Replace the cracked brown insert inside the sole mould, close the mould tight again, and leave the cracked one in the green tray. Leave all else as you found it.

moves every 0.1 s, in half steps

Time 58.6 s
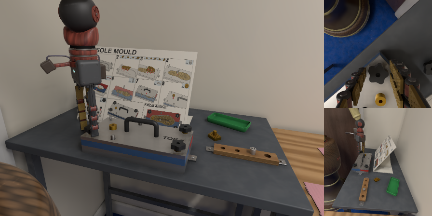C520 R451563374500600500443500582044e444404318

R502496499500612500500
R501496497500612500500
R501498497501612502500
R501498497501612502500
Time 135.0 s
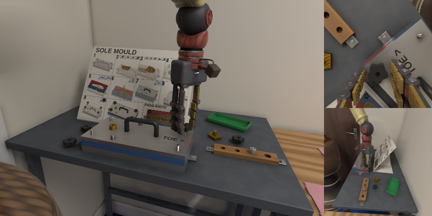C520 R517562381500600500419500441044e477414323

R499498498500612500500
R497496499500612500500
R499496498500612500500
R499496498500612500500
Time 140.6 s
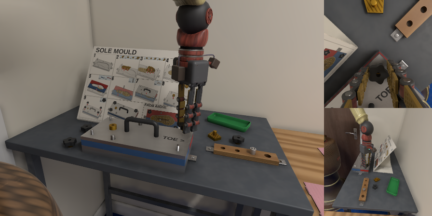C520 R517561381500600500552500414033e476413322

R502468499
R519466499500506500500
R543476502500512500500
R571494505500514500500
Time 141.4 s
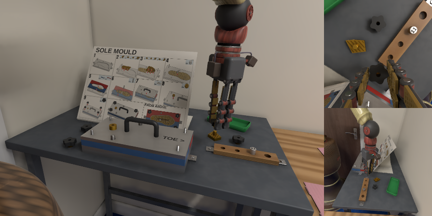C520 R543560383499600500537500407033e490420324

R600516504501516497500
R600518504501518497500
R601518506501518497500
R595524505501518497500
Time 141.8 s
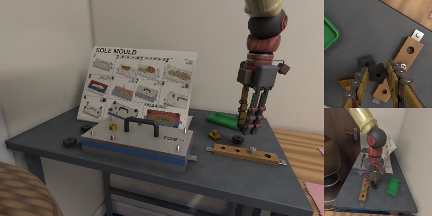C520 R562564385499600500526500403033e503432327

R584530506501516497500
R556536503502512496500
R527538501502510496500
R507530500501506497500
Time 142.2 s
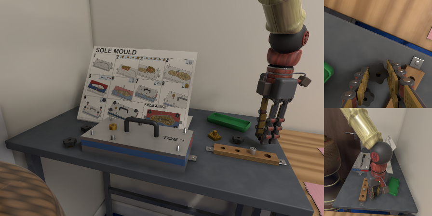C520 R578572386499600500515500401033e511443329

R497520499
R496510501
R497502499502500499511
hold
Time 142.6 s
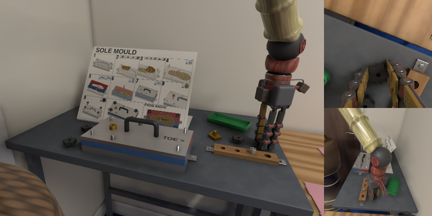C520 R578577386500600500514500401033e512445330

hold
hold
hold
hold
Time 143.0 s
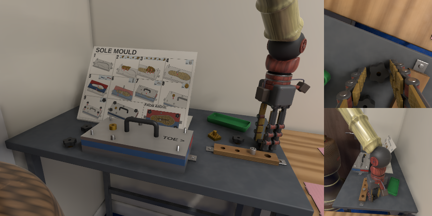C520 R579576386500600500514500401044e512445330

hold
hold
R496476498
R494456499500500500488
R484442499500502500500
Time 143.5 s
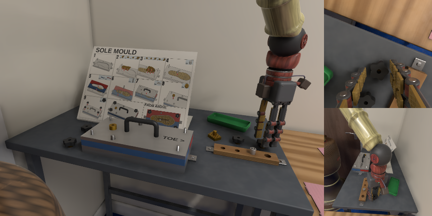C520 R578574386500600500514500401044e511442329

R466442497500506500500
R437450497500508500500
R411458498498508501500
R397466498498510501500
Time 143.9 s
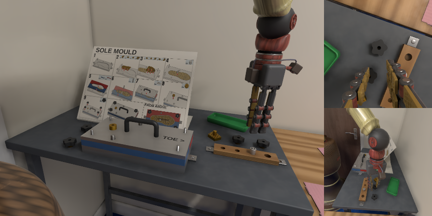C520 R566562386501600500509500400032e502431327

R394466497500510500500
R393468496499510503500
R393468496499510503500
R393470496499510503500
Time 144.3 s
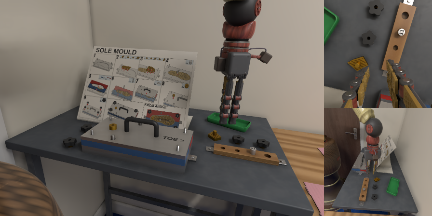C520 R544556385501600500501500400032e488419324

R391470497499510503500
R391468497499510503500
R391468497498508501500
R391470497498508501500
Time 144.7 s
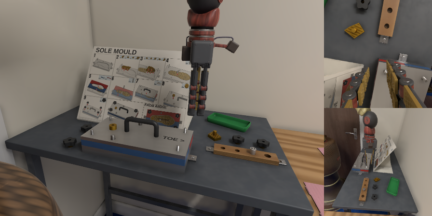C520 R524550385501600500494500400032e475409320

R392474499499510503500
R392480499501510502500
R391486497499510503500
R388490496499510503500
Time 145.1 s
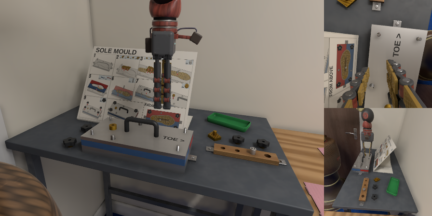C520 R497546384501600500486500401032e462403315

R388494496499510503500
R391498497499510503500
R398500497499508503500
R417502499501506502500
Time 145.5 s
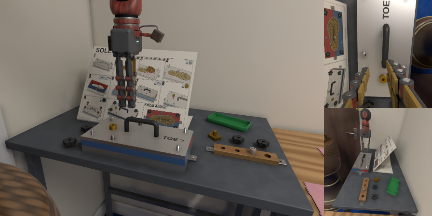C520 R474545383501600500479500402032e452400313

R436506498501506502500
R458526499499506503500
R477546499499506503500
R492548498499506503500
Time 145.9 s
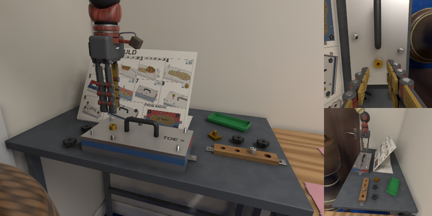C520 R464549383501600500475500403032e449402316

R497534499501504502500
R501516497
R501502497
hold
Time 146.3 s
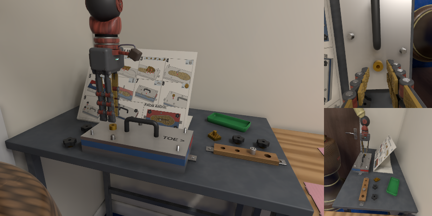C520 R463556383501600500473500404032e449404319

hold
hold
hold
R503498498
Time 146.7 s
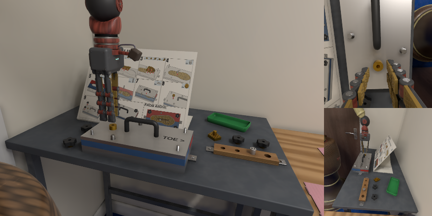C520 R463556383500600500473500404032e449404319

R506498498
hold
hold
hold
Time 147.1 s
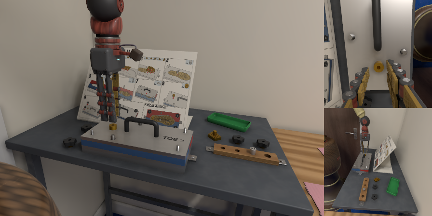C520 R464556383500600500473500404032e450405319

R501510497
R501524497
R501528497
R501520497
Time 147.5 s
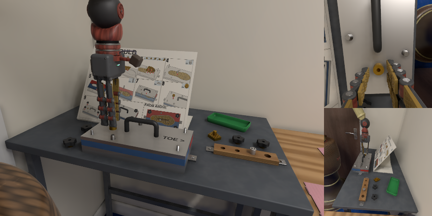C520 R464561384500600500473500404032e450407322

R501514497
R501510497
R501504497
hold
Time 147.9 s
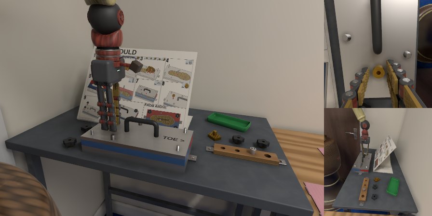C520 R464564383500600500473500404032e450408323

R501498497501500502484
hold
hold
hold
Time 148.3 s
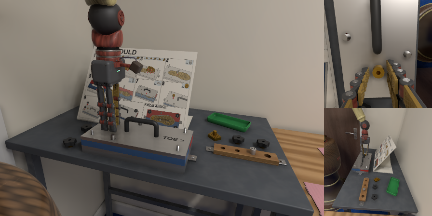C520 R464564383500600500473500404032e451408323

hold
hold
hold
hold
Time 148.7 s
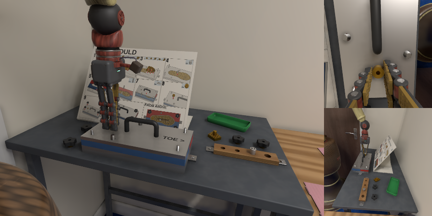C520 R464564383500600500473500404021e451408323

hold
R502496499500500500495
hold
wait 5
R501484497
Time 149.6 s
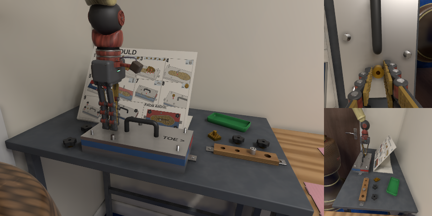C520 R464564383500600500473500404020e451408323

R499470498
R487466499
R470472501
R442486508
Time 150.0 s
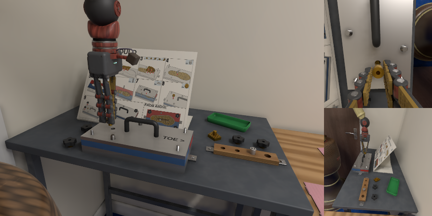C520 R461558384500600500473500404020e448405320

R421498515
R413508518
R413512518
R413520518
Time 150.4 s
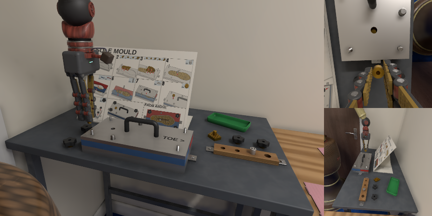C520 R443560388501600500473500404020e440407323

R416528519
R423536519
R431538516
R452538511
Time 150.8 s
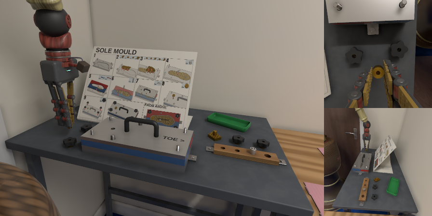C520 R426567392501600500473500404020e432412330

R473534504
R493526500
R501518497
R502508499
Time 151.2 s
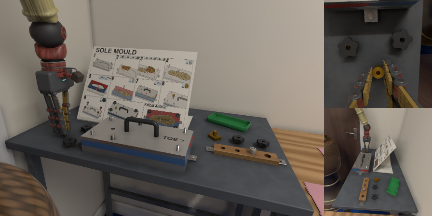C520 R422574393500600500473500404020e430417334

R502502499500500500512
hold
R501498497
hold
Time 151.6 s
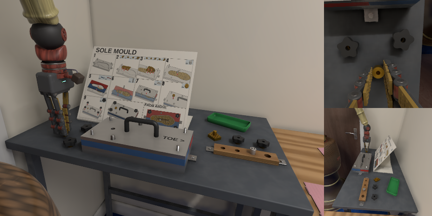C520 R422575393500600500473500404021e430417335

hold
hold
hold
hold
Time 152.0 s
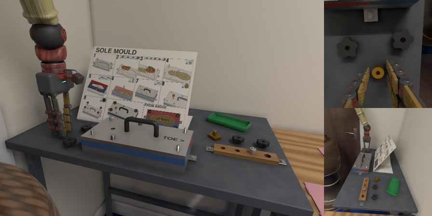C520 R422575393500600500473500404032e430417335

R502478496500500500494
R507458495
R526446492
R552448484
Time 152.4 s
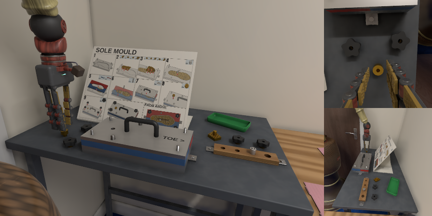C520 R424568392500600500473500404030e431413331

R576448480
R591450474
R596450473
R597452472
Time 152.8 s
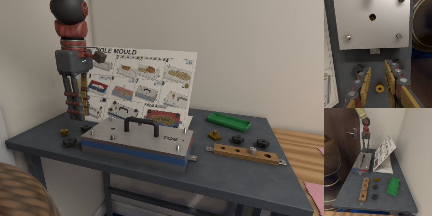C520 R442558388499600500473500404026e440406322

R598454474
R601460474
R605472472
R605484469
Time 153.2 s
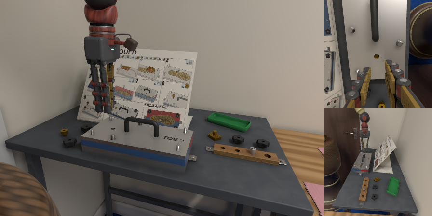C520 R463550383499600500473500404026e449401314

R599492471
R588496476
R567498481
R544498487
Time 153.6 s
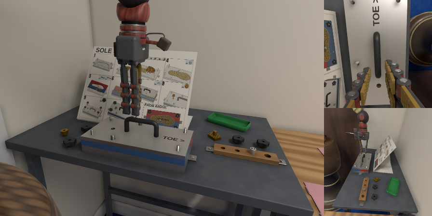C520 R480549378499600500473500404026e456401312

R522498493501500497500
hold
hold
hold
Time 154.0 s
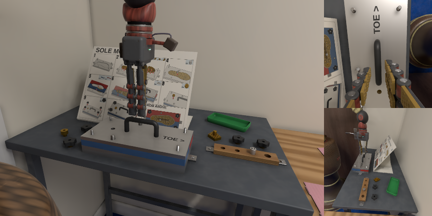C520 R485549377500600500473500404026e457401312

hold
hold
hold
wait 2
R499512498
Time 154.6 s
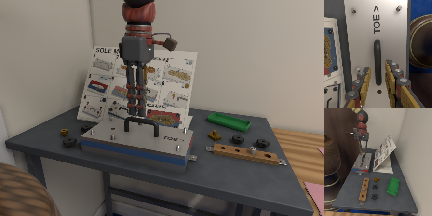C520 R484549377500600500473500404026e457401312

R498528497
R498530497
R499524498
R499516498
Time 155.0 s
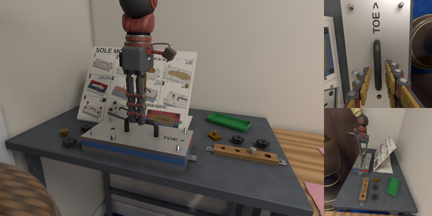C520 R484555377500600500473500404026e458404315

R501512497
hold
hold
hold
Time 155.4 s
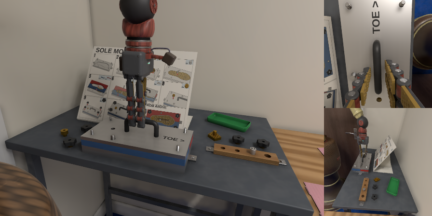C520 R484557377500600500473500404026e459405316

R499498498500500500474
hold
hold
hold
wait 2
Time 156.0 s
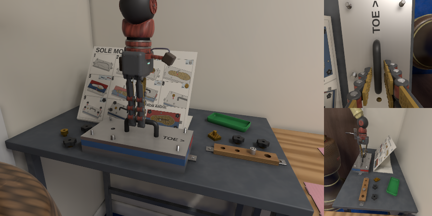C520 R484557377500600500473500404019e459405317

hold
hold
hold
hold
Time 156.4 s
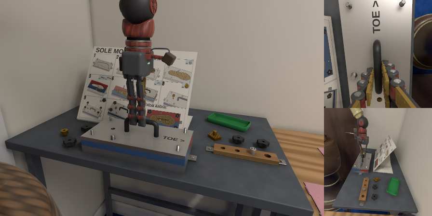C520 R484557377500600500473500404013e459405317

hold
hold
R501480497
R501462497
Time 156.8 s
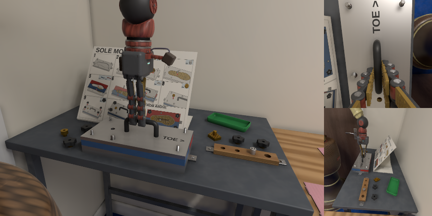C520 R484557377500600500473500404013e459405316

R502446499
R501442497
R507442495
R519450492
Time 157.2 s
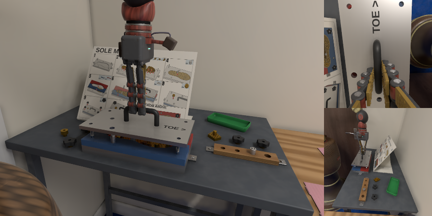C520 R484547377500600500473500404013e456400310

R548464482
R575480468
R595486462
R600490458
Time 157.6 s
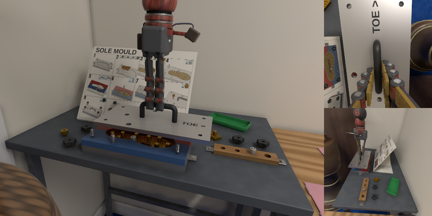C520 R499544371499600500473500404013e461399307

R600492458
R600492458
R600492458
R600492458
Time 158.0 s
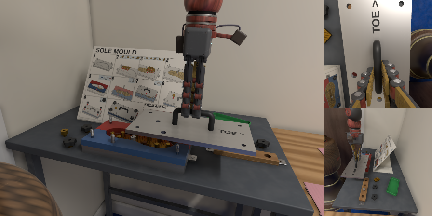C520 R518544364499600500473500404013e471401305

R597492458
R597492458
R597494458
R597502461
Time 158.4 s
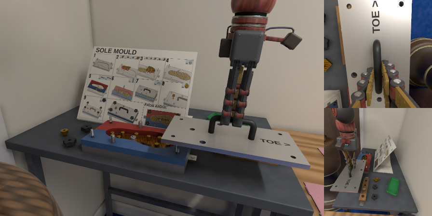C520 R542545354498600500473500404013e482405303

R587522465
R572544470
R544562479
R522568490
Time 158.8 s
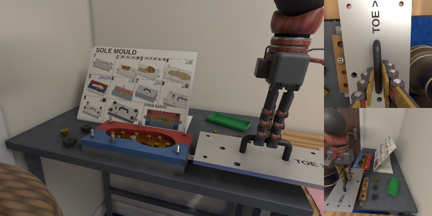C520 R557555348499600500473500404013e494413305

R507554495
R500536500501500497500
R497522499
R496514498
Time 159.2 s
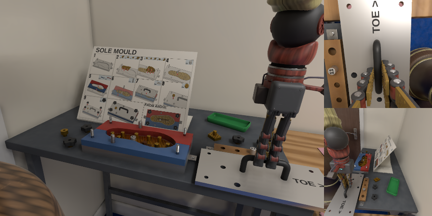C520 R558567347500600500473500404013e499419307

R499502498
R500502500500500500513
hold
hold
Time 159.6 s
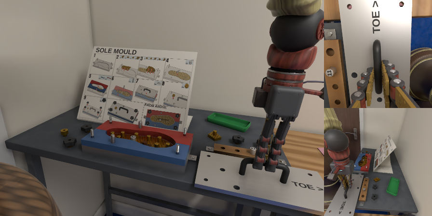C520 R558568347500600500473500404013e500420308

hold
hold
hold
hold
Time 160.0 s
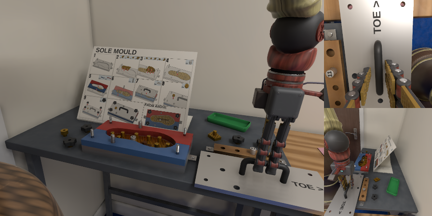C520 R559569348500600500473500404026e500420308

hold
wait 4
R496496498
hold
R496494498
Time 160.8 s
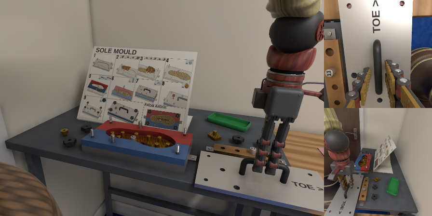C520 R558569347500600500473500404026e500420308

hold
R497496499
R497494499
R497476499
R496458498500502500489
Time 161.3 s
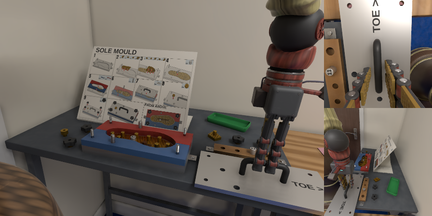C520 R558567347500600500473500404026e499419308

R496454498500506500500
R488462501500516500500
R470472509500538500500
R446480517500560500500
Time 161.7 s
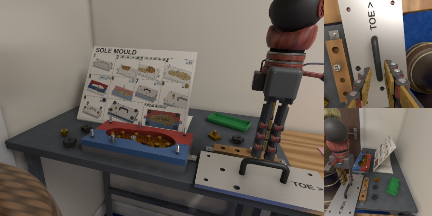C520 R557560348500600500464500407024e494414306

R420488525500578500500
R403492532500590500500
R396494535501594502500
R396496535501594502500
